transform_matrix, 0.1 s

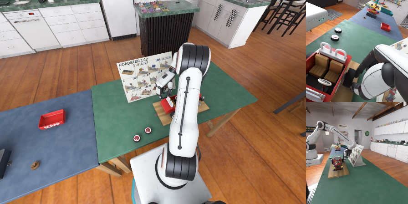R 499 -182 55, -29 1 -96, 4 100 0, 5, tips 19 48 176, 22 86 178, 8 62 106, -14 57 93, -31 56 84. Base. Camera 14 125 733, 56 -24 -79, -39 -92 0
matrix: -0.957 0.038 -0.286 0.499 0.036 0.999 0.010 -0.182 0.286 -0.001 -0.958 0.055; gripper: 0.005; thumb: 0.019 0.048 0.176; index: 0.022 0.086 0.178; middle: 0.008 0.062 0.106; ring: -0.014 0.057 0.093; little: -0.031 0.056 0.084
base: 0.000 0.000 0.000

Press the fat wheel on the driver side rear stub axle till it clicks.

matrix: -0.947 0.020 -0.321 0.501 0.018 1.000 0.010 -0.181 0.321 0.004 -0.947 0.054; gripper: 0.032; thumb: 0.021 0.026 0.177; index: 0.021 0.107 0.178; middle: 0.008 0.062 0.105; ring: -0.014 0.057 0.094; little: -0.029 0.056 0.085
base: -0.001 0.000 0.000
